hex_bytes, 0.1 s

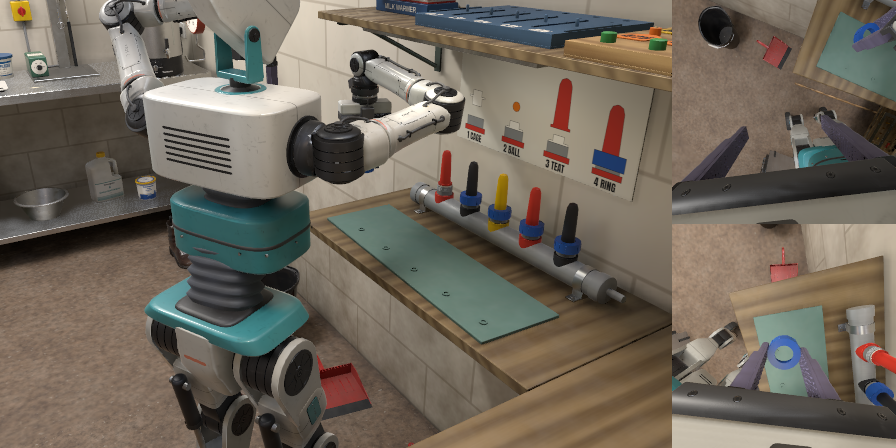R 67 549 1572, -1 100 0, 99 1 16, 53. L -218 394 1567, 0 100 0, 85 0 -53, 128. Base. Camera 718, 0 42 91, 100 1 0

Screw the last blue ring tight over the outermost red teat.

7BD8C97508097F36C3A21800800800800800800000800800800
